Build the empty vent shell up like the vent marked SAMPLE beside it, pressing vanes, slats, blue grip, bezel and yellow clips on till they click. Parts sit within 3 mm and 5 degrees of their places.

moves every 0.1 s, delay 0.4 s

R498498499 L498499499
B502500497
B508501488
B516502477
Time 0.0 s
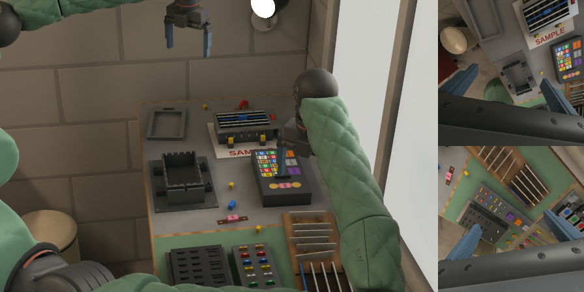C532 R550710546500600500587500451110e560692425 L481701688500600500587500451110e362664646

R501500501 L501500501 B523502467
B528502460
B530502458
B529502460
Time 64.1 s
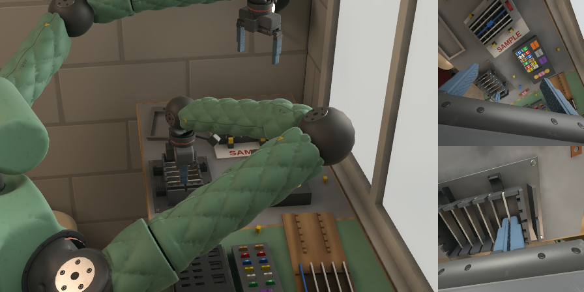C532 R479772628500600500516500401002e553675535 L529700680500600500576500434110e404663663

R500512499e501511506
R500511499499500500500e501510506
R500507499
R500502499
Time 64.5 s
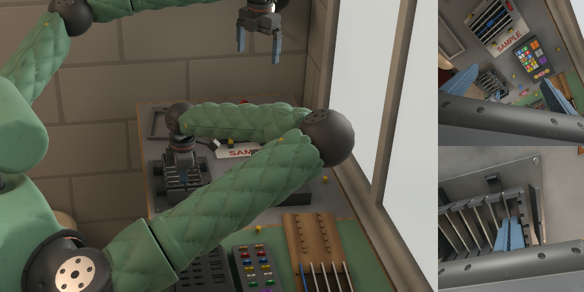C532 R479775628500600501516501401002e554677536 L529700680500600500576500434110e404663663

R500499499
R500498499
R500497499
hold
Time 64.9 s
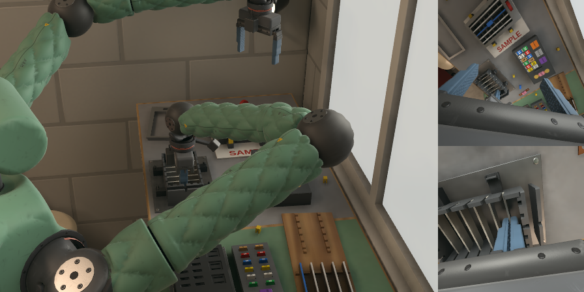C532 R479775628500600500516500401002e554677536 L529701680500600500576500434110e405663663

hold
hold
R499499499
hold
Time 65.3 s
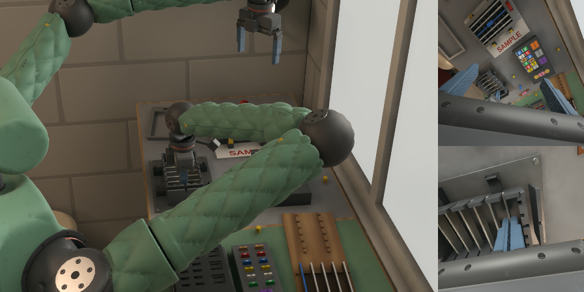C532 R479775628500600500516500401002e554677536 L529700680500600500576500434110e405663663

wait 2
R500499499500500500510
R500499499500500500507
hold
R499498499
R499493499
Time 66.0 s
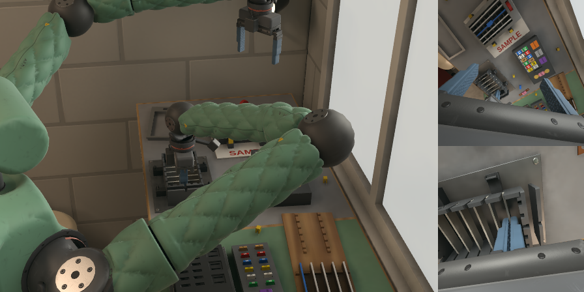C532 R479775628500600500516500401002e554677536 L529700680500600500576500434110e404663663

R499482499
R502470497500501500500
R507462490500504500500e503487482
R515463480500510500505e507484470
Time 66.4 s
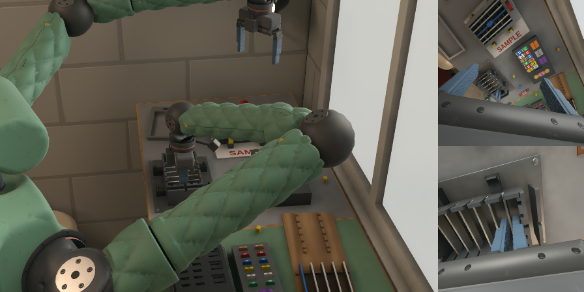C532 R479775628500600500516500401008e554677536 L529700680500600500576500434110e404663663

R527477465500518500500e515491456
R537491454500524500500e520499446
R541498449500527500500e521503440
R541499448500527500500e518505439
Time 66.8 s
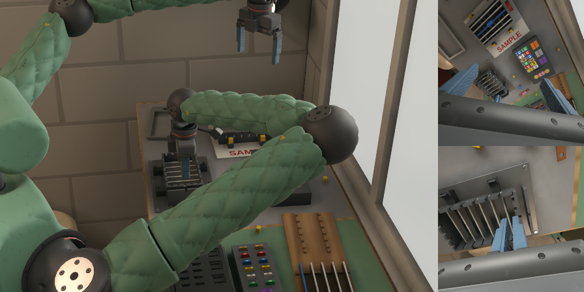C532 R481762625500600500512500401008e554672531 L529700680500600500575500434110e404663663

R541499449500527500500e516507437
R540499449499527500500e513510436
R540499449499527500500e510513436
R540499449499527499500e508515434
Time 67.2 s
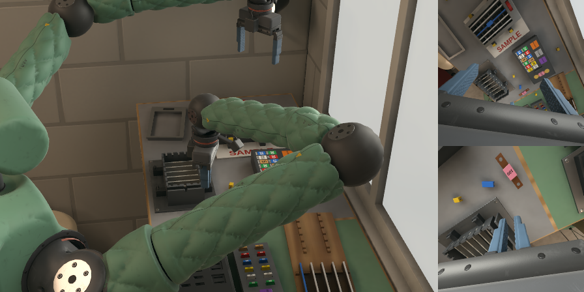C532 R497759607500600501477500403013e561668508 L530700680500600500576500434110e404663663

R541498449499527499500e505518434
R540499448499527499500e502522433
R539498450499527500500e499526436
R540498450499527500500e496530437
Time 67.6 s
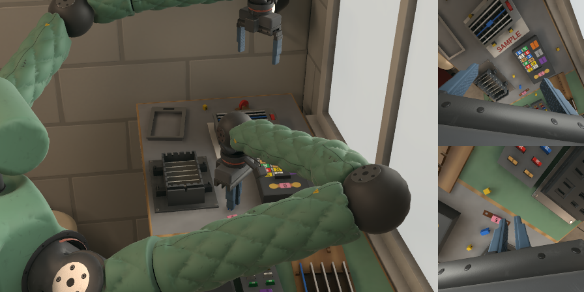C532 R512759588499600501445500416013e566671478 L530700680500600500576500434110e404663663

R541499449499527499500e492531438
R539499451499526499500e491538442
R537499454500525499500e492552447
R532505460499521499500e493551458
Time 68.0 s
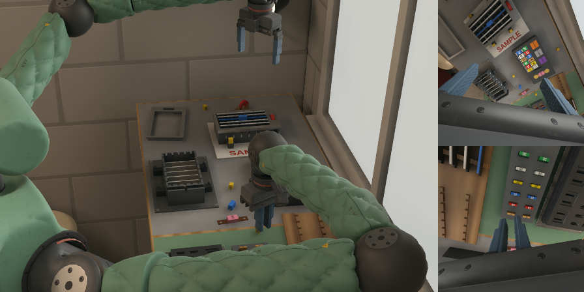C532 R530759566499600501417500444013e567680447 L530700679500600500576500434110e404663663

R523516472499514500500
R512523485499508500500
R504524494
R500519499
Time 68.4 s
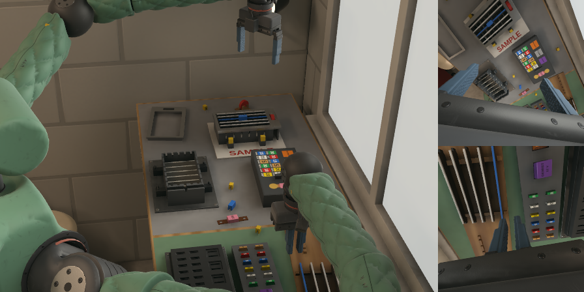C532 R548759543500600501401500484013e563698420 L529700680500600500576500434110e404663663

R499510500500500499500
hold
hold
hold
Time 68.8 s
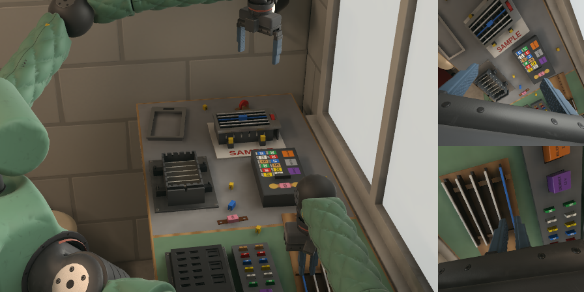C532 R553769537499600500400499494013e561709411 L529700680500600500576500434110e404664663

hold
hold
R498498501
R498497501
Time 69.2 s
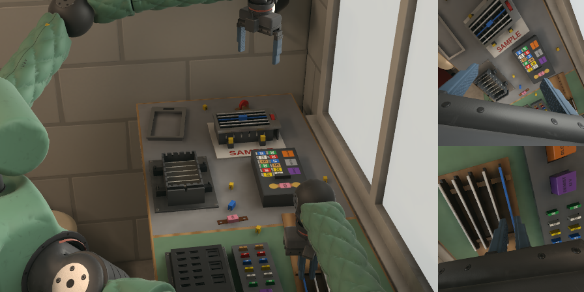C532 R553771537500600500400500494013e561710411 L530700680500600500575500434110e404663663

hold
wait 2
R498506500
R498513499e503507505
R498515499
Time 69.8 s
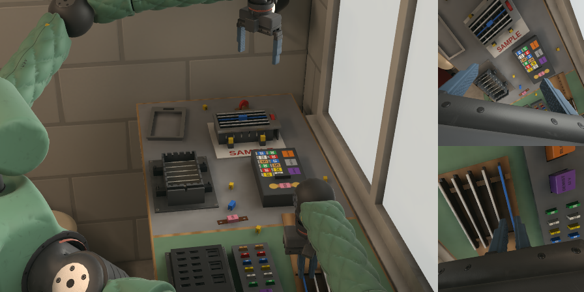C532 R553770538500600500400500494013e561709412 L530700680500600500576500434110e404663663

R498512499
R498506500
R498501500500500500487
hold
R499498500
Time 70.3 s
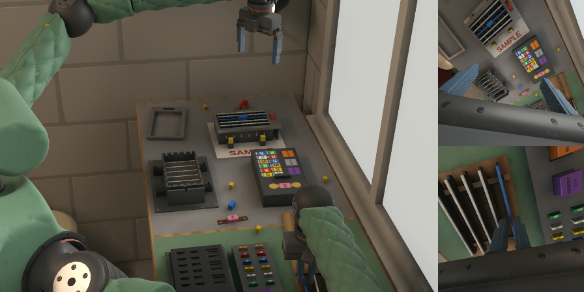C532 R553774537500600500400500494013e561712412 L529700680500600500576500434110e404664663

hold
R499496500
R499486500
R499474500
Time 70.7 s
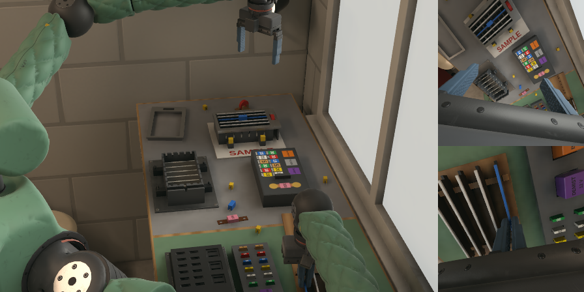C532 R553777537500600500400500494005e561712412 L530700680500600500576500434110e404664663

R498461501
R495454505
R486459518e509476524
R476469532e514466540
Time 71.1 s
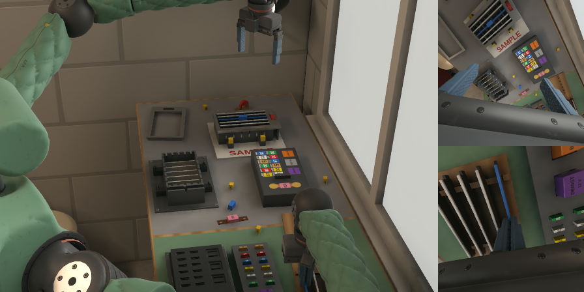C532 R553777537500600500400500494003e561712412 L530700680500600500576500434110e404664663

R468483545500499500500e517463555
R463494551500498500500e518467563
R462498552e515470568
R461498553501498500500e512472570
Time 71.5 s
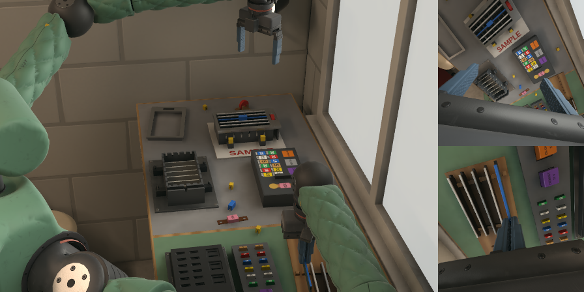C532 R551759541500600500400500494003e562707415 L529700679500600500576500434110e404664663

R461499552e508475572
R461499553501499500500e504477575
R461498554500499500500e501480576
R461499553500498500500e497484574
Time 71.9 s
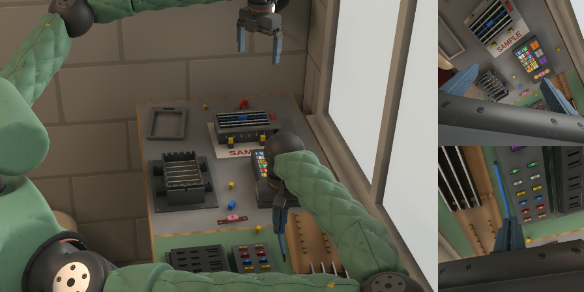C532 R536755561500600499400500492003e569691440 L530701680500600500576500434110e404664663

R462499552e493487572
R461499553501498500500e490490572
R462498552e487493570
R461498554e484495571
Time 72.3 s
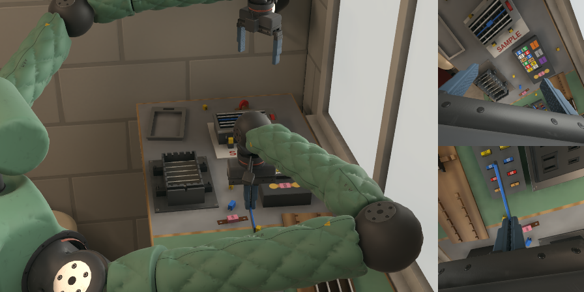C532 R520755584500600499400500490003e570680470 L530700680500600500575500434110e404663663

R461498553501499500500e481498568
R461499553501498500500e478500567
R462498554501498500500e476502564
R463499552e474505562
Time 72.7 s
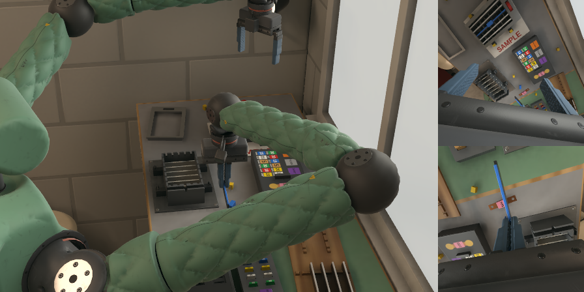C532 R504755606500600499401500488003e565674499 L530700680500600500576500434110e404663663

R466503547501499500500e475509556
R472507539501499500500e478511547
R482513524
R492516510
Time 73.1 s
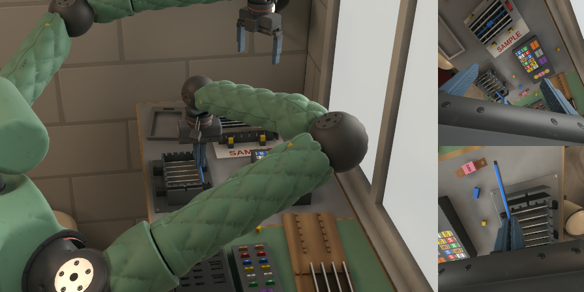C532 R488755629500600500401500486003e556671526 L529700680500600500576500434110e405663663

R499511502
R501503499500499500500
hold
R500499499500500500500
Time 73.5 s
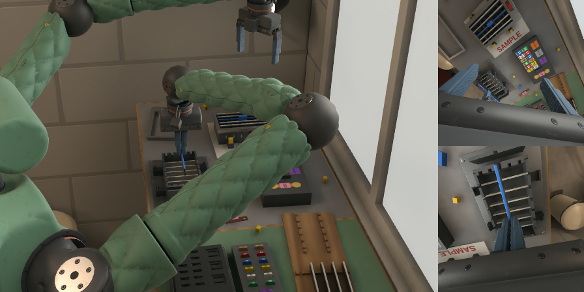C532 R476758645500600500401500484003e546673545 L529700680500600500575500434110e404663663

R500500499
R501504498
R502508498
R501510498
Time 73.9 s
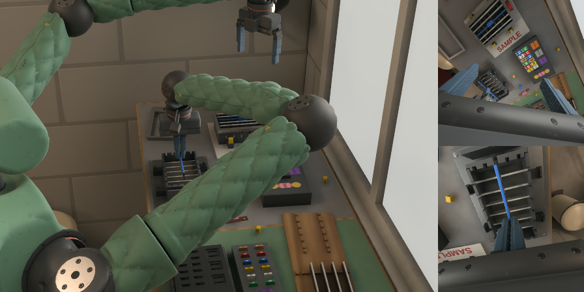C532 R476762646500600500401500484003e546675546 L529700680500600500576500434110e404663663

R500510497
R500509497
R500508498
R500509499
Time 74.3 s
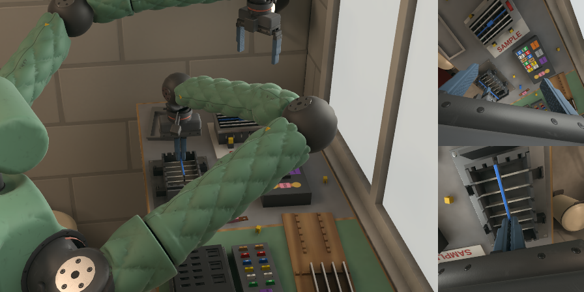C532 R477764646500600500401500484003e547676546 L529700680500600500576500434110e404663663

R500511498
R500512498
R500511498
R500507498
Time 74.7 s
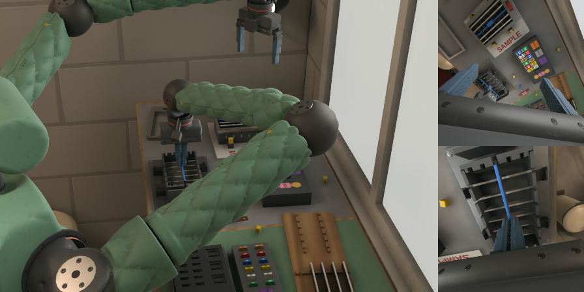C532 R477768646500600500401500484003e547678547 L529700680500600500576500434110e404663663

R500502498
R500499498
R500498498
R500497498
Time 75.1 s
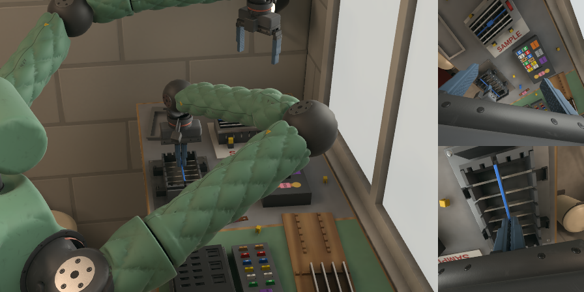C532 R477768646500600500401500484003e547678547 L529700680500600500576500434110e405663663

hold
hold
hold
R500498499500500500500
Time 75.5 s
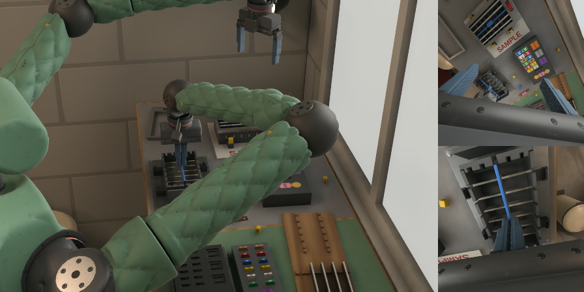C532 R477768646500600500401500484003e548678547 L529701680500600500576500434110e405663663

hold
hold
hold
R500499499
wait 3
R500499499500500500510
R500499499500500500507
hold
hold
R500496498
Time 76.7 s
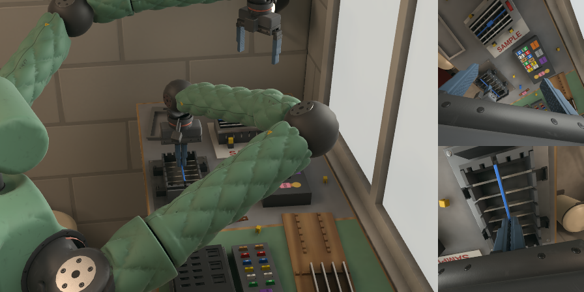C532 R477768646500600500401500484003e548678547 L529700680500600500576500434110e404663663

R501486496
R505476490
R516477476
R528483462500501500503
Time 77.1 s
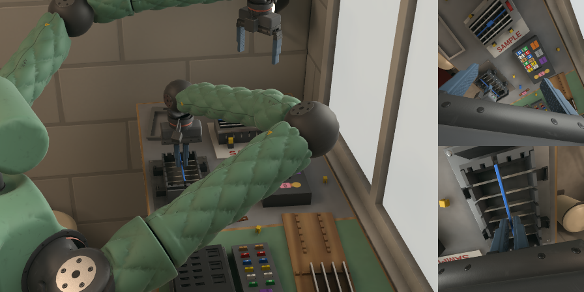C532 R477768645500600500401500484010e548678547 L529700680500600500576500434110e404663663

R536490453e525500452
R538495449500501500500e525502447
R538498448500501500500e525507444
R537500449499502500500e523511444
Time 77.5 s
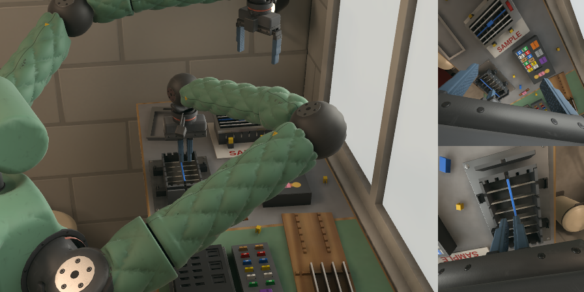C532 R480761641500600500401500484010e550675540 L529700680500600500575500434110e404663663

R538499449e521512442
R537499449499501500500e518513441
R537499449500502500500e514513440
R537499449
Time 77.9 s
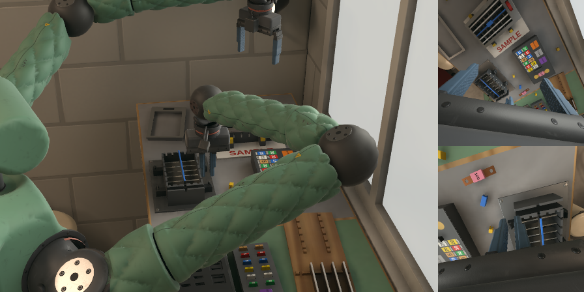C532 R498759618500600501401500486013e561674516 L529700680500600500576500434110e404663663

R538498449499501499500
R537498451499501499500
R536499451499502500500e502520440
R537499449499502500500e499522437
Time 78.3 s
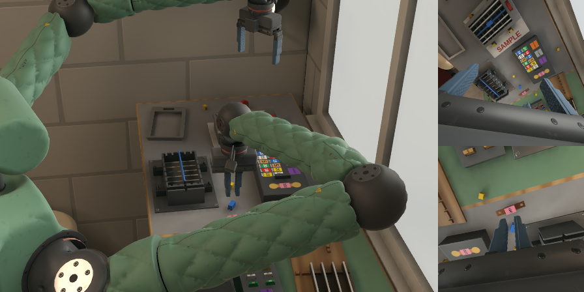C532 R514759596499600501401499488013e569678489 L530700680500600500576500434110e404663663

R537498449e495522440
R538498449500501499500e492525439
R537498450500502499500e490529442
R537499450e487529446
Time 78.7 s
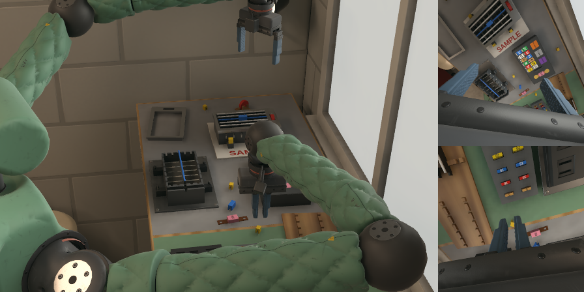C532 R530759575499600500400499490013e571686460 L530700680500600500576500434110e404663663

R535501453499501500500
R530504459499501500500
R521513471
R512522483499501499500
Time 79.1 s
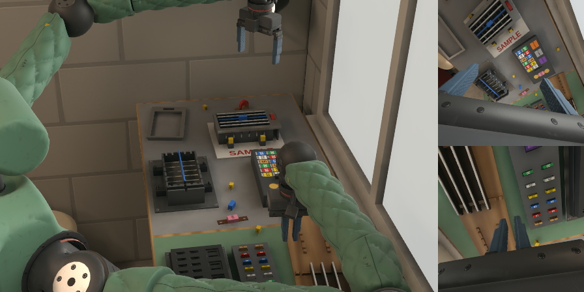C532 R545759556500600501400500492013e567697432 L530700680500600500576500434110e404663663

R504524494
R500519499
R499511500
hold
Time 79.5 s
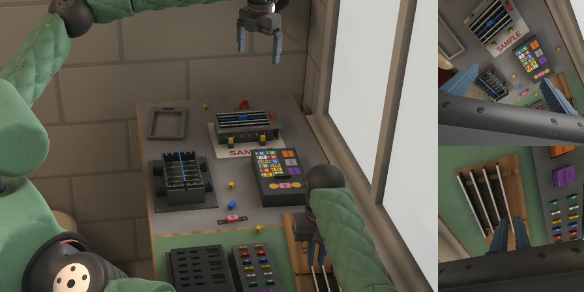C532 R559764538499600500400499494013e561709413 L529700680500600500576500434110e404664663

hold
hold
R499504501501500500500
R499511502e503499506
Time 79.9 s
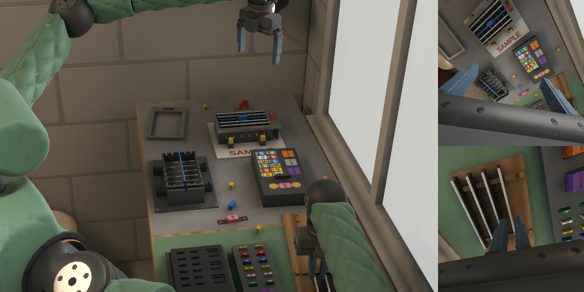C532 R559771537500600500400500494013e561712411 L530700680500600500576500434110e404664663

R499514501e503498506
R498511500
R498506499
R499501500500500500487
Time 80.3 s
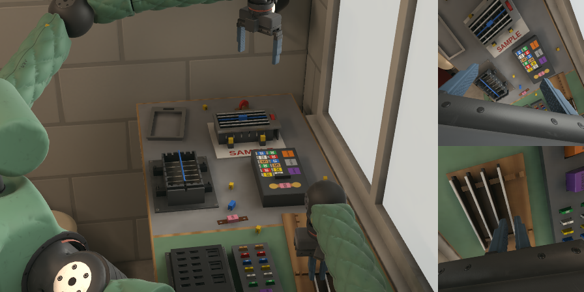C532 R559772537500600500400500494013e561713411 L530700680500600500576500434110e404664663

R499499500
hold
hold
R499496500
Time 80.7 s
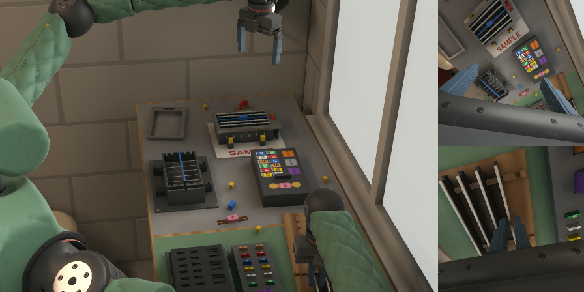C532 R559777538500600500400500494013e561713411 L530700680500600500576500434110e404664663

R499486500
R498474500
R498461501
R496454504
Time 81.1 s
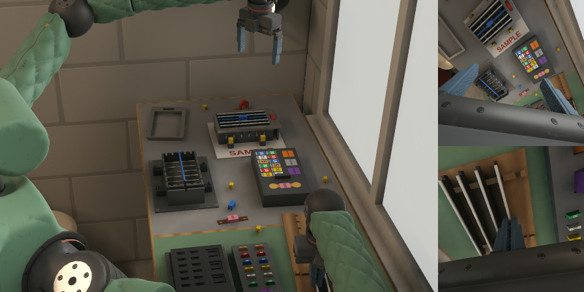C532 R559777538500600500400500494003e561713411 L530700680500600500576500434110e404664663

R487458517e508475523
R477468533
R469482545499499500500
R464493552500498500500
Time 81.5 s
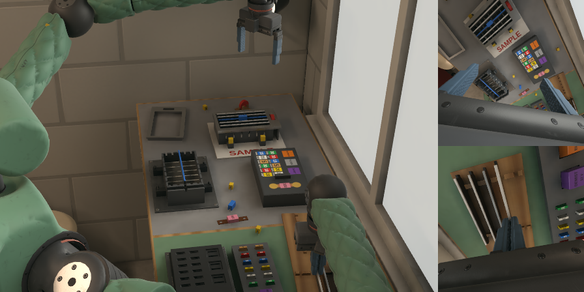C532 R559765538500600501400500494003e561711411 L530700680500600500576500434110e404664663

R463499553e515469566
R463498554501498500500e512470568
R462498554e509473571
R462499554501499500500e506479571
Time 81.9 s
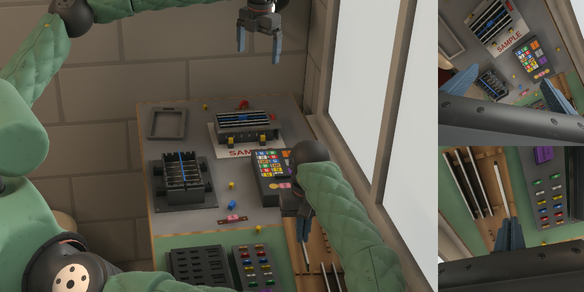C532 R549755553500600499400500493003e565700425 L529700680500600500576500434110e404664663

R462498555501498500500e503482572
R463498554e499485571
R463498553e495487571
R463498553500499500500e492489571
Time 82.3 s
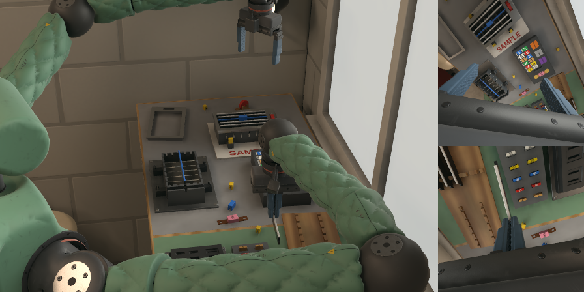C532 R534755575500600500400500491003e570687452 L530700680500600500575500434110e404663663

R463498553501498500500e489492570
R463498554501498500500e486494569
R463499553501498500500e483498568
R462499554e480500568
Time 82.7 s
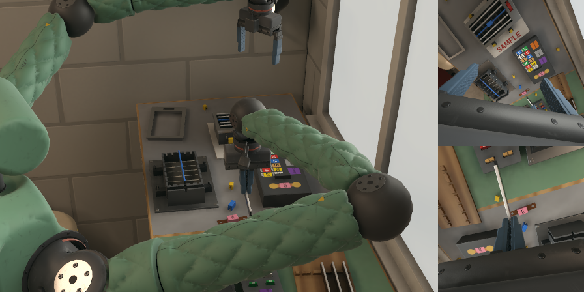C532 R518755599500600500401500489003e569678482 L530700680500600500576500434110e404663663

R463498554500498500500e477502567
R464499552e476504562
R467502546501499500500e477508555
R473507539501499500500e480511547
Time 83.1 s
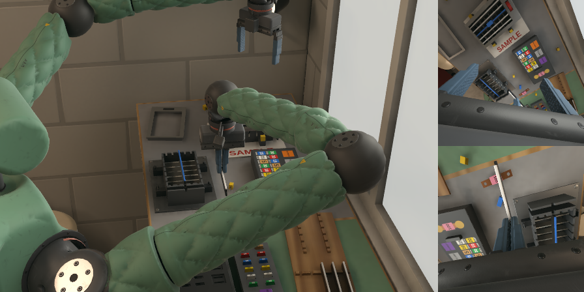C532 R503754622500600500401500486003e563673509 L529700680500600500576500434110e404663663

R483514525
R492517512
R498511502
hold
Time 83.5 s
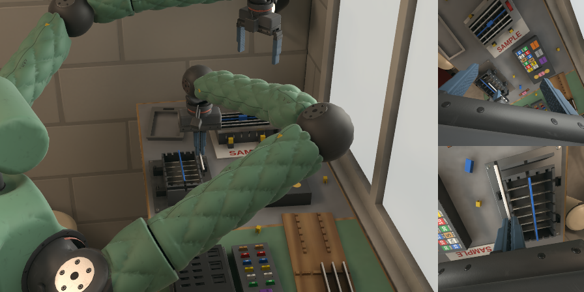C532 R490755641500600500401500485003e553673534 L529700680500600500575500434110e404663663

R500499498
hold
hold
hold
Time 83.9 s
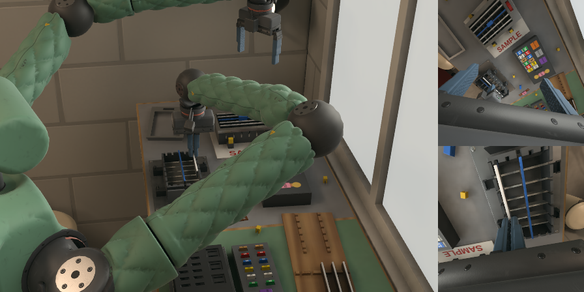C532 R485761648500600500401500484003e549676543 L529700680500600500575500434110e404663663

hold
R501499498
hold
R500498498
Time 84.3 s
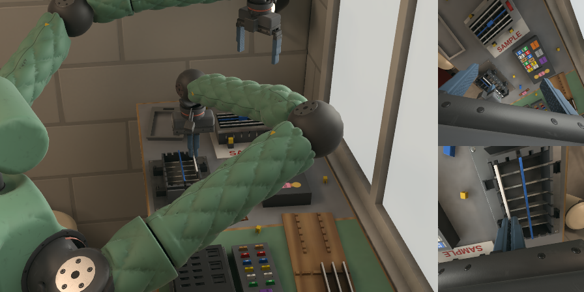C532 R485761648500600500401500484003e549676543 L529700680500600500576500434110e404663663

hold
hold
R499504499
R499509499
R499511498
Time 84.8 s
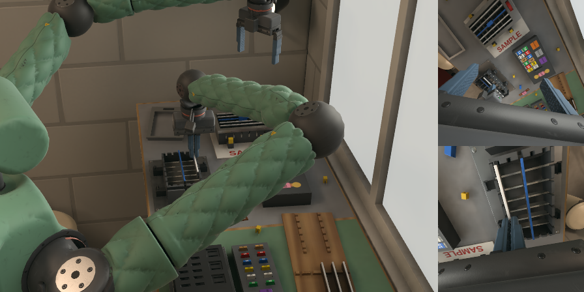C532 R486761647500600500401500484003e549676542 L529700680500600500576500434110e404663663

R499509498
R499509498
R500510498
R500510499
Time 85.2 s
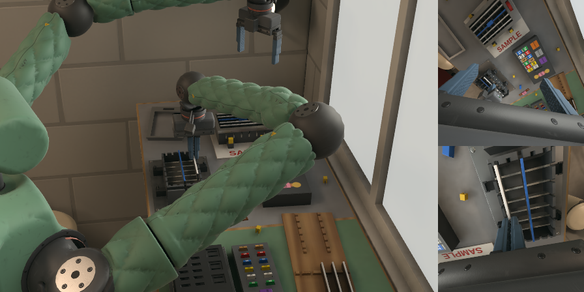C532 R485764647500600500401500484003e550677543 L529700680500600500576500434110e404663663

R499511499
R499512499
R499511499
R499507499
